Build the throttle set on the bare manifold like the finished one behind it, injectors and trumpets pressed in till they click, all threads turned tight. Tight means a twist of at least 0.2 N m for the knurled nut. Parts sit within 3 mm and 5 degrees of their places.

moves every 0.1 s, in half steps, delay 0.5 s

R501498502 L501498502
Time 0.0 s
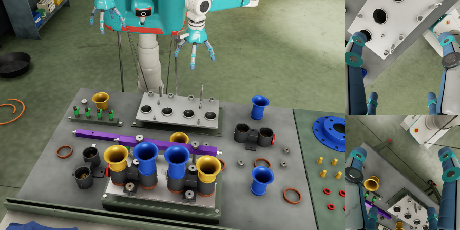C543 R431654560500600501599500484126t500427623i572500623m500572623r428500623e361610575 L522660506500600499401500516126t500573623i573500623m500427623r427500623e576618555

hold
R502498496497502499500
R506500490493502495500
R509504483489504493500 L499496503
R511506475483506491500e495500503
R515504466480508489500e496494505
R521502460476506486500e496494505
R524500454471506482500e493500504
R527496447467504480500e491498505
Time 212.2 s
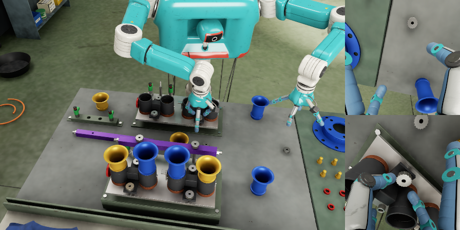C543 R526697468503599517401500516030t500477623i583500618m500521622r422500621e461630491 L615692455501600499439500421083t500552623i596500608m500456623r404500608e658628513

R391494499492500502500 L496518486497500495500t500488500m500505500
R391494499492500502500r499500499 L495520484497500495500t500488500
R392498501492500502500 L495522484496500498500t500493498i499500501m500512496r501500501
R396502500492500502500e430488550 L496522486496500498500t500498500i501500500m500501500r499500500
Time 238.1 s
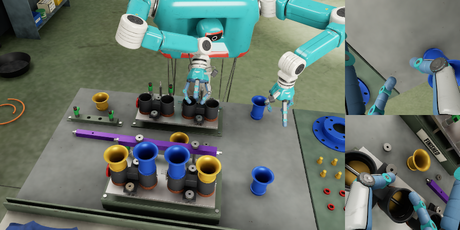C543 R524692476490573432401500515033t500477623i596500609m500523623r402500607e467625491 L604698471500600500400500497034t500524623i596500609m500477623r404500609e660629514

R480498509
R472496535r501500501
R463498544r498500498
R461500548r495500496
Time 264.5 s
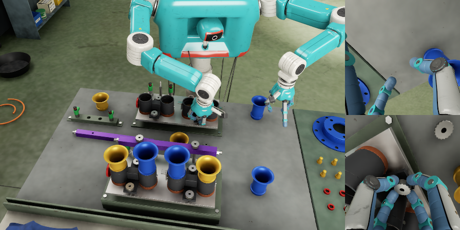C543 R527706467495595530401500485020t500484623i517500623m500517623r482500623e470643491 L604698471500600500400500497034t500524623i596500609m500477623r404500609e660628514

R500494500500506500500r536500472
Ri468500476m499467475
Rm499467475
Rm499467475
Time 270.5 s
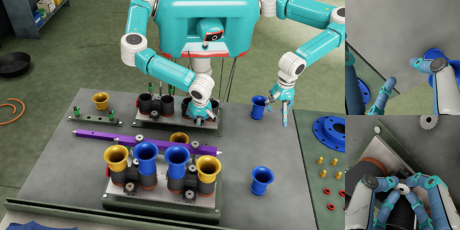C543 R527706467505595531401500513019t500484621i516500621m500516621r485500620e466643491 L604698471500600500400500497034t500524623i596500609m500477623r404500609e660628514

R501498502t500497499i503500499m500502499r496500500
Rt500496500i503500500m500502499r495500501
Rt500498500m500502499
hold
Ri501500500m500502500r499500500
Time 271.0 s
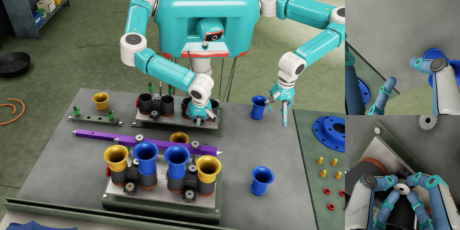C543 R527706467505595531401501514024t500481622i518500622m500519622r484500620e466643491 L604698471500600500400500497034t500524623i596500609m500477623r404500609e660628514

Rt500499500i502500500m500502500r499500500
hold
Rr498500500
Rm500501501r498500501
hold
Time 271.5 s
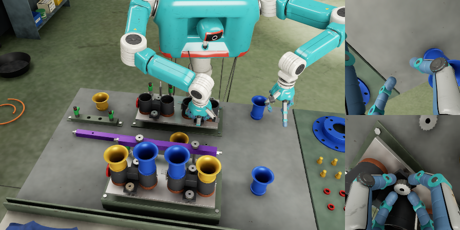C543 R527706467505595531401500514030t500478622i521500621m500522621r480500621e466643491 L604698471500600500400500497034t500524623i596500609m500477623r404500609e660628514

R499488503t500499501i500500501m500499501
R499472503498500501500t500509497i486500495m500485494r513500495
R501454506489494497500t500520490i472500484m500471483r527500484
R502442511475486493500t500524486i467500478m500467477r532500478
R502442524466482494500t500491505i513500507m500513507r487500507
R506454545465480495500i518500509m500516509
R507466560463478496500
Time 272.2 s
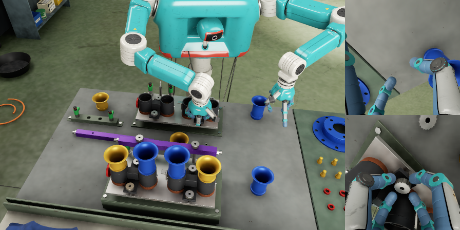C543 R527703467505595530401500514028t500479621i520500621m500520622r481500621e466642491 L604698471500600500400500497034t500524623i596500609m500477623r404500609e660628514

R509474567461478497500i508500503
R511478570462480499500e487460505
R511482570463480501500e504464502
R506494559467482503500
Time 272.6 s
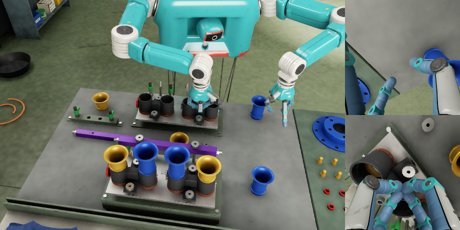C543 R528692471506599509400506501019t500483621i514500620m500515621r486500620e457633492 L604698471500600500400500497034t500524623i596500609m500477623r404500609e660628514

R505514544470486504500
R503530526478490501500
R503532512488494500500
R500526504
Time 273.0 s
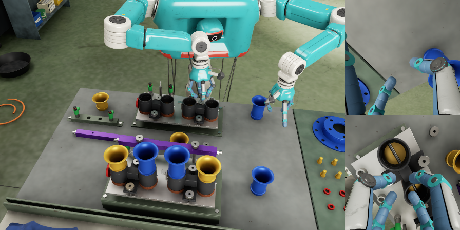C543 R530688485508598481402505483031t500478623i522500623m500522623r478500623e454625493 L604698471500600500400500497034t500524623i596500609m500477623r404500609e660629514

hold
hold
hold
R499512503
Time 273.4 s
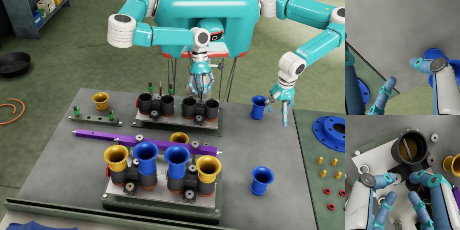C543 R530693491510593465403501475031t500478623i523500623m500522623r478500623e457626492 L604698471500600500400500497034t500524623i596500609m500477623r404500609e660629514

R499526503
R499534503
R500538500
R500532500
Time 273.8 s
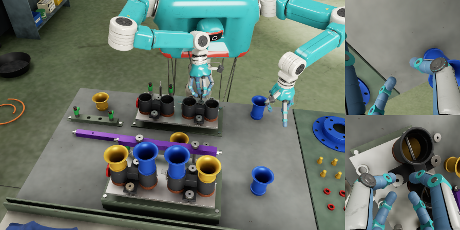C543 R530695491509593465403500475031t500478623i523500623m500522623r478500623e458628492 L604698471500600500400500497034t500524623i596500609m500477623r404500609e660629514

R500522500501498502500
R500512500499490503500
R498502501498482501500t500505500i495500500m500496500r505500500
R499496503500486500500m500495500
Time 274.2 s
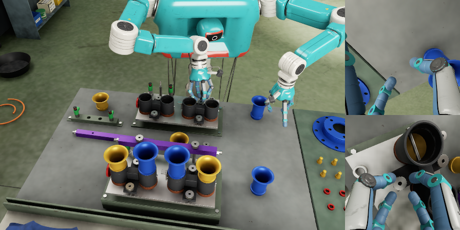C543 R530702491510593465403501475031t500478623i523500623m500522623r478500623e458633491 L604698471500600500400500497034t500524623i596500609m500477623r404500609e660629514

R499496503t500506500i494500500m500495500r506500500
Ri497500499r502500499
R500498500500502500500t500512494i482500491m500483491r519500490
Rt500522486i469500479m500470479r532500478
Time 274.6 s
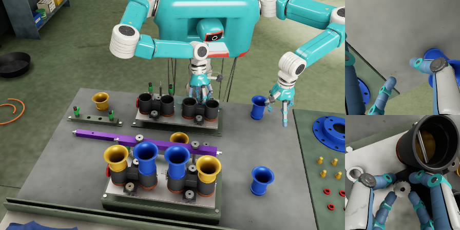C543 R530706491511593466405499468030t500479623i522500623m500522623r478500623e458635492 L604698471500600500400500497034t500524623i596500609m500477623r404500609e660629514

R500498500500504500500t500520487i473500482m500473482r530500481
R501496502499514498500t500518489i475500484m500475484r527500483
R501498502500524500500t500520487i477500486m500472481r531500480
R500498500500524500500r530500480
R498498501500516500500t500522485i474500483m500468476r533500476
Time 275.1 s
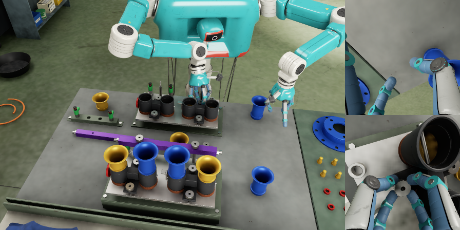C543 R530706491512594467406500466021t500483623i517500623m500517623r481500623e457635492 L604698471500600500400500497034t500524623i596500609m500477623r404500609e660629514

R498498501500510500500t500524483i471500479m499465472r536500472
Rt500526481i469500477m499463470r537500470
R498498501502504499500i468500476m499463469r537500470
Rm499463468
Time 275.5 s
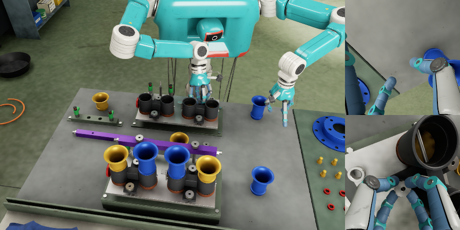C543 R530706491508593465403500478020t500484623i514500621m500517623r482500623e460636491 L604698471500600500400500497034t500524623i596500609m500477623r404500609e660629514

Rt500526480m499462467r538500469
hold
Rt500521486i474500483m499469477r531500479
Rt500508496i490500495m500488494r512500494
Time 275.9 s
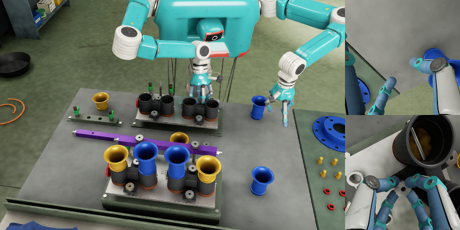C543 R531706491506593464401500483019t500485622i514500621m500517623r483500622e460636491 L604698471500600500400500497034t500524623i596500609m500477623r404500609e660629514

Rt500499500i501500500m500501500r499500500
R498498501500500500500t500498500i502500500m500502500r498500500
Rt500497500i504500501m500503500r498500500
Ri504500501r498500500
R500498500500496500500
R500498500500478500500i503500501
R498498501500466500500t500503500i505500502m500496500r503500500e483484503
R498498501500474500500t500504500
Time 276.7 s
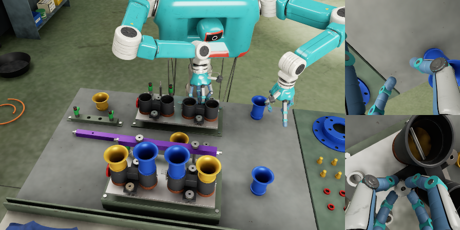C543 R530706491506593465401500484025t500482623i515500620m500519623r480500623e460636491 L604698471500600500400500497034t500524623i596500609m500477623r404500609e660629514

Rt500502500m500495500r501500500
Rt500506497i493500497m500491496r509500496
R498498501500502500500t500520488i472500484m500472482r528500483
Rt500530477i460500467m500460464r540500466
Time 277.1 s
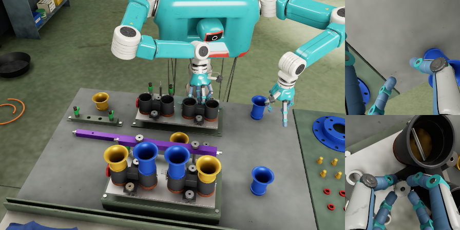C543 R530706491510593465404500473027t500480623i518500621m500521623r479500623e458634492 L604698471500600500400500497034t500524623i596500609m500477623r404500609e660629514

R501496502500504500500t500525483i471500480m500466473r534500475
R501498502500516500500t500528480i470500477m500463469r536500471
R501498502500526500500t500530477i466500472m500461463r539500467
R500498500500522500500t500532473i463500466m500458457r541500461
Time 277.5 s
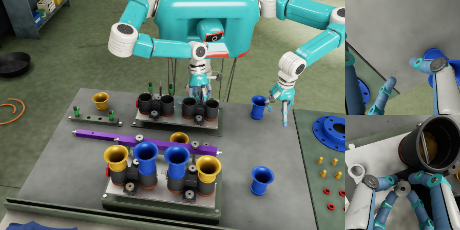C543 R530706491512593467406500466022t500482623i518500621m500517623r481500622e457634492 L604698471500600500400500497034t500524623i596500609m500477623r404500609e660629514

R500498500500516500500m500458456r540500462
R500498500500510500500t500531474
R498498501500506500500r540500463
hold
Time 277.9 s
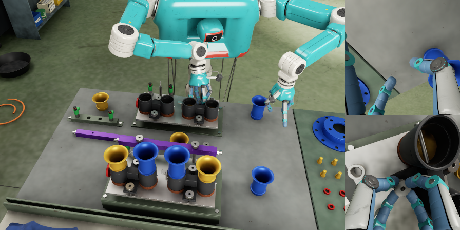C543 R530706491510593465404500474019t500484622i515500620m500517622r484500621e459635491 L604698471500600500400500497034t500524623i596500609m500477623r404500609e660629514

hold
Rt500525482i470500477m500463470r533500475
Rt500509495i488500494m500485493r513500494
Rt500499500i501500500m500501500r500500501
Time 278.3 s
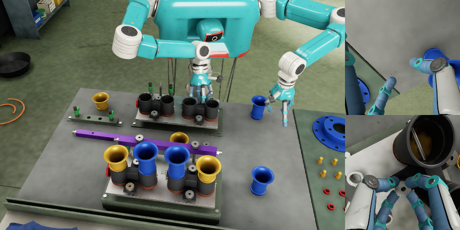C543 R531706491506593464401500483019t500485621i515500620m500517622r484500621e461635491 L604698471500600500400500497034t500524623i596500609m500477623r404500609e660629514

Rt500498500i502500500m500502500r498500500
R499498498502500499500i503500500
R500498500502496499500t500500499
R500498500500480500500
R498498501498464501500t500498501i503500504m500496500r496500502
R498498501500474500500t500497501
Rt500497501i500500502
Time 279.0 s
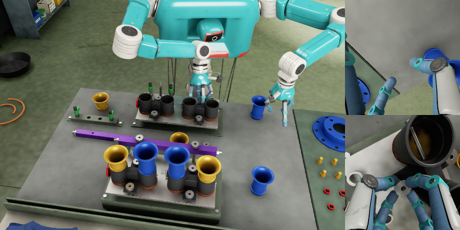C543 R530706491506593464401500484024t500481622i516500620m500519623r481500622e461635491 L604698471500600500400500497034t500524623i596500609m500477623r404500609e660629514

R501498502500500500500i496500501m500500499
Rt500506498i490500496m500490495r509500496
Rt500521489i472500481m500470480r529500483
R501498502500504500500t500531478i460500462m500458462r541500466
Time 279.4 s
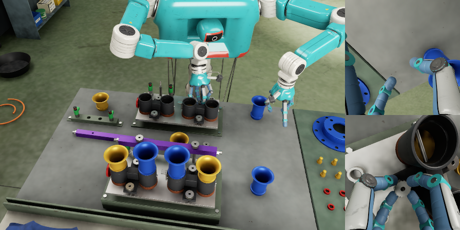C543 R530706491511593466405500467025t500480622i519500622m500518623r479500622e457634492 L604698471500600500400500497034t500524623i596500609m500477623r404500609e660629514

R502496503500514500500t500529478i460500461m500458459r540500465
R502498503500524500500t500524484i469500476m500463469r534500475
R502498503500524500500t500526481i467500472m500460464r536500471
R501498502502518499500t500528478i464500467m500458458r539500466
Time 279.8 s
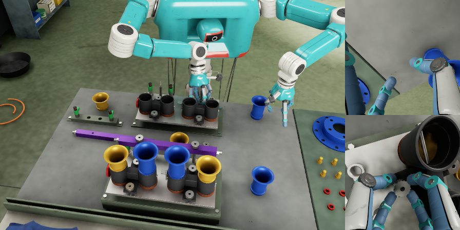C543 R530706491512593466406500466022t500481622i517500623m500517623r480500622e457634492 L604698471500600500400500497034t500524623i596500609m500477623r404500609e660629514

R501498502502510499500t500530476i462500464m500457454r540500463
R501498502500506500500
hold
hold
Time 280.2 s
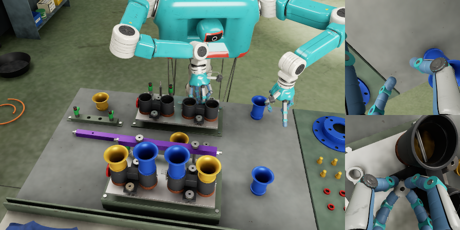C543 R530706491508593465403499477019t500483621i513500620m500516622r482500621e460635491 L604698471500600500400500497034t500524623i596500609m500477623r404500609e660629514

Rt500524484i469500476m500463469r533500475
Rt500509496i488500494m500485492r513500494
Rt500499500i501500500m500501500r499500500
R501498502502500499500t500498500i502500500m500501500r499500500
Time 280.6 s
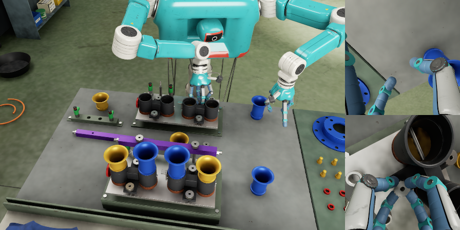C543 R530706491505593464401499484019t500483621i513500620m500516622r483500620e461636491 L604698471500600500400500497034t500524623i596500609m500477623r404500609e660629514

hold
R501498502500496500500
R500498500500480500500
R498498501500466500500t500500502i502500503m500499500r496500502
R498498501500474500500t500501502m500499500
Ri501500503
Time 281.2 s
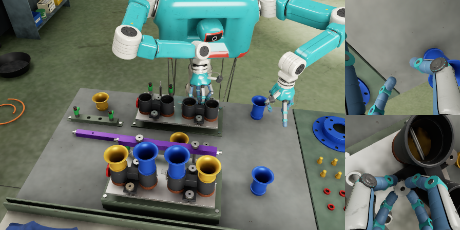C543 R530706491506593465401500483024t500481621i514500620m500518623r480500621e460636491 L604698471500600500400500497034t500524623i596500609m500477623r404500609e660629514

Rt500504500i500500502
R501500502500502500500t500507497i493500497m500488495r511500496
Rt500521487i475500482m500469479r531500482
R501502502501504502500t500531476i463500464m500458461r541500465
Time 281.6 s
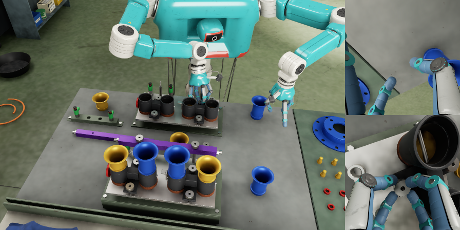C543 R530705491512593466406500466025t500481623i515500621m500519623r478500623e457634492 L604698471500600500400500497034t500524623i596500609m500477623r404500609e660629514

R501502502501516502500t500531475i462500462m500457458r539500465
R501500502502526499500i462500461
R499500503502524499500t500530475i461500459m500457456r538500466
R498500501500518500500m500456455
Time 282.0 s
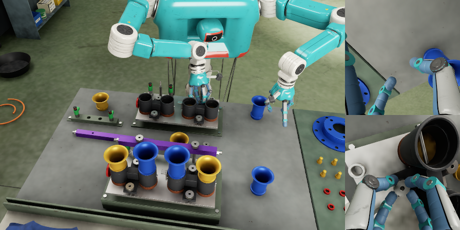C543 R530705491512593466406500466020t500483623i513500621m500517623r481500621e457634492 L604698471500600500400500497034t500524623i596500609m500477623r404500609e660629514

Rr538500467
R498500501503506501500
R498500501503506501500
hold
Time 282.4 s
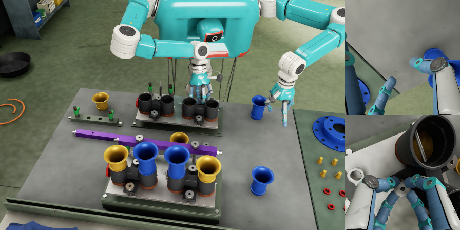C543 R531705491508593465402500479019t500485621i513500621m500517622r483500620e460635491 L604698471500600500400500497034t500524623i596500609m500477623r404500609e660629514

hold
Rt500524483i467501471m501462469r531501478
Rt500509495i487500492m500484492r512500494
Rt500499500i501500500m500501500r500500501
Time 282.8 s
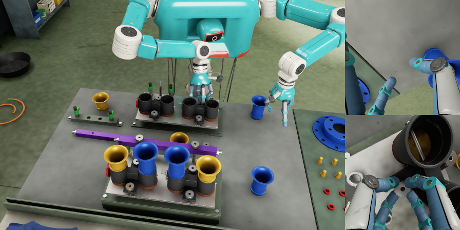C543 R531705491506593464401500483019t500485621i513500621m500517622r483500620e461636491 L604698471500600500400500497034t500524623i596500609m500477623r404500609e660629514

Rt500498500i502500500m500502500r498500500
Rt500497500i503500501m500502500r498500500
Ri503500501m500502500r498500500
Ri504500501r498500500
hold
Ri504500501r501500500
Ri504500501r503500500
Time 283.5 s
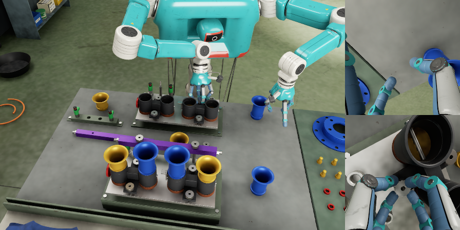C543 R530705491505593465401500484025t500481622i514500621m500520623r480500620e461636491 L604698471500600500400500497034t500524623i596500609m500477623r404500609e660629514

R501500502500498500500i503500501
R501498502
R501496502500498500500i499500500r502500499
R500496500500490500500
R498494501499484498500r502500499
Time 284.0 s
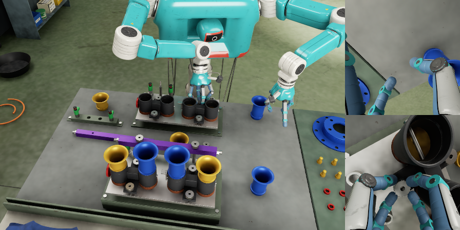C543 R530706491505593465401500485027t500480622i518500621m500521623r480500621e461636491 L604698471500600500400500497034t500524623i596500609m500477623r404500609e660629514

R498480501499488498500
R498462501t500498502i503500502m500499500r496500503
R500440500t500503499i495500498m500490496r504500499e499456503
R497428502t500505499i493500498m500489496r505500499
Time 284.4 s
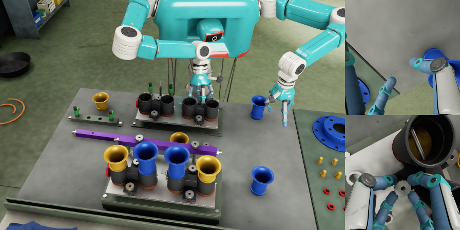C543 R530706491506594465402500481027t500480622i519500621m500521623r481500621e460636491 L604698471500600500400500497034t500524623i596500609m500477623r404500609e660629514

R479434503501498502500t500506498i491500497m500490496r508500497
R460450503504496502500t500497501i505500502m500506502r497500502
R436470498505494504500t500496502r495500503
R415484496505494504500t500496502
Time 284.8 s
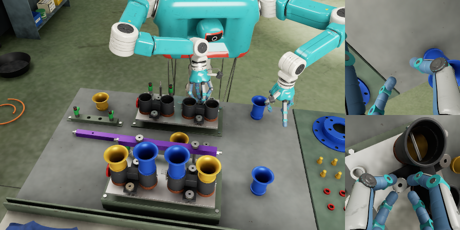C543 R530698491509593465403500476026t500480622i518500622m500519623r480500622e458630492 L604698471500600500400500497034t500524623i596500609m500477623r404500609e660629514

R401490500507492505500
R395492499507492505500
R394494497507492505500i501500501e399484565
R394494497507492505500e403482575
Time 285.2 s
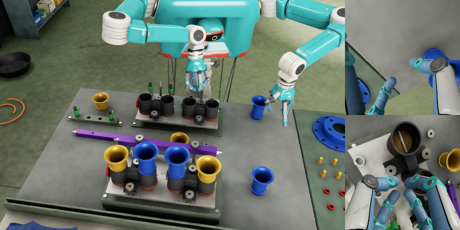C543 R522687490508594467404499473022t500481622i517500622m500516622r482500622e448622495 L604698471500600500400500497034t500524623i596500609m500477623r404500609e660629514

R395494499507490505500e413486581
R393498500507490505500e419492587
R392500498507492505500e431492589
R394500497507492505500e444492586
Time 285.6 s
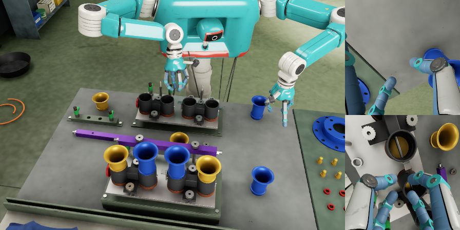C543 R499686490507596473406498467027t500480623i520500623m500520623r480500623e425619506 L604698471500600500400500497034t500524623i596500609m500477623r404500609e660629514

R394504497507492505500e451490586
R394508497507492505500
R394512497507490505500
R396514496507490505500
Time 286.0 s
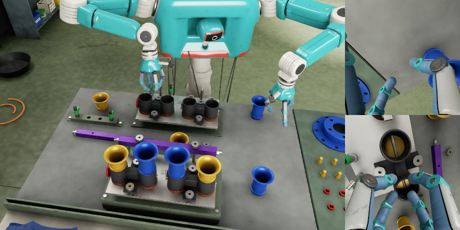C543 R476686489506598479408497461027t500480623i521500623m500520623r480500623e407617525 L604698471500600500400500497034t500524623i596500609m500477623r404500609e660629514

R395516499507492505500
R393518500507492505500
R395518499506490503500
R396516496508490502500
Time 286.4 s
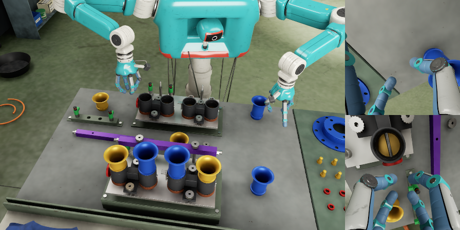C543 R452688488504599485411497454027t500480623i521500623m500520623r480500623e398615543 L604698471500600500400500497034t500524623i596500609m500477623r404500609e660629514

R396516496509492504500
R399518497507492505500
R407518499506492503500
R421522500506492503500
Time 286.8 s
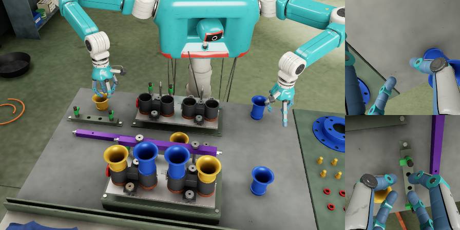C543 R429693488502600491414497449027t500480623i521500623m500520623r480500623e395615553 L604698471500600500400500497034t500524623i596500609m500477623r404500609e660629514

R451528499
R477530500503498501500
R491520501
hold
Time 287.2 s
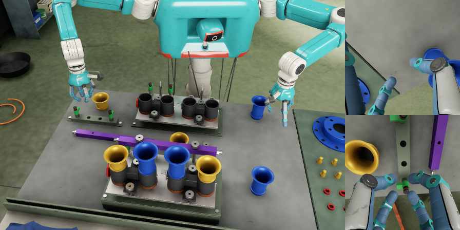C543 R407697487501600497417499443027t500480623i521500623m500520623r480500623e395617555 L604698471500600500400500497034t500524623i596500609m500477623r404500609e660629514

hold
hold
hold
R503512501498498501500
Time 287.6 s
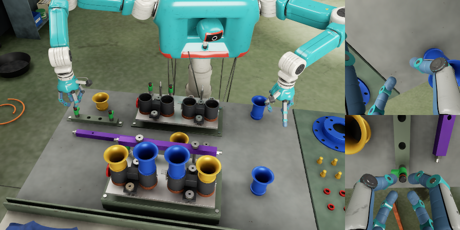C543 R399703487500600500419500442027t500480623i521500623m500520623r480500623e395619552 L604698471500600500400500497034t500524623i596500609m500477623r404500609e660629514

R503526501t500504500i495500500m500497501r504500500e502504487
R503530501500498500500t500505500m500496501r505500500
R502522499t500505500i494500500m500495500r505500500
R499514503t500505500i494500500m500494500r505500500
Rt500505500i494500500m500494500r505500500
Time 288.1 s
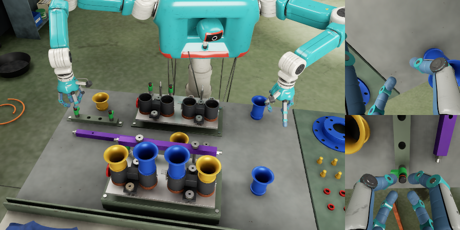C543 R400704487500600500419499441027t500480623i521500623m500520623r480500623e395619552 L604698471500600500400500497034t500524623i596500609m500477623r404500609e660629514

Rt500505500i494500500m500494500r505500500
R500496500t500505500i494500500m500494500r505500500
Rt500507496i489500494m500489494r510500495
Rt500521485i470500476m500470476r529500477
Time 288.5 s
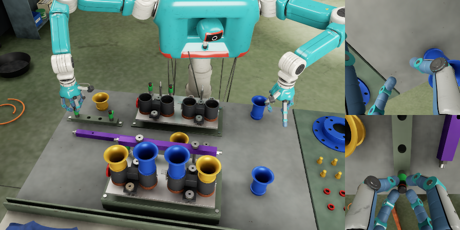C543 R400710487500600500420499440016t500486623i515500624m500515623r485500623e395620550 L604698471500600500400500497034t500524623i596500609m500477623r404500609e660629514

Rt500531473i459500456m500459456r541500457
Rt500532469i458500450m500457449r542500450
Rt500531471i459500451m500458450r542500451
hold
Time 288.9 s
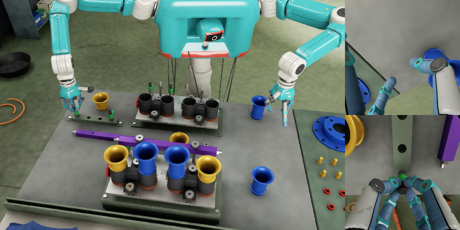C543 R400710487500600500420499440010t500489624i511500625m500512625r488500624e395620550 L604698471500600500400500497034t500524623i596500609m500477623r404500609e660629514

hold
hold
hold
R503496501
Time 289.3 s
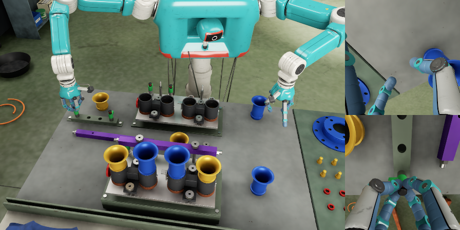C543 R400710487499600500420499440006t500491622i509500623m500511623r489500623e395620550 L604698471500600500400500497034t500524623i596500609m500477623r404500609e660629514

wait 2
R503478501
R506458503500500500500
R524446505
R540444509
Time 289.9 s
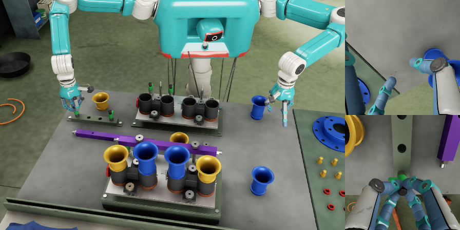C543 R400710487499600500420499440006t500491622i509500623m500511623r489500623e395620550 L604698471500600500400500497034t500524623i596500609m500477623r404500609e660629514

R566450510
R588458516
R598462517t500530473
R602462517
